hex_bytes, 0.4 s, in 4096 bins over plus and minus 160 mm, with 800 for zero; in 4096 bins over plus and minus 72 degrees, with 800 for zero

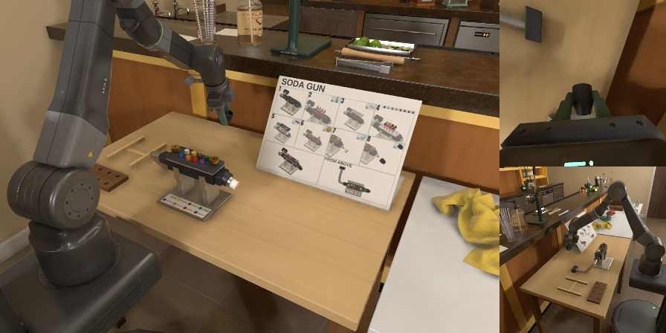R -89 504 1098, 14 94 30, 20 -33 92, 37. Base. Camera 1416, -1 54 84, 100 2 0

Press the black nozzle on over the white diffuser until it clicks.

58C40573E7D69888B8FEF800800800
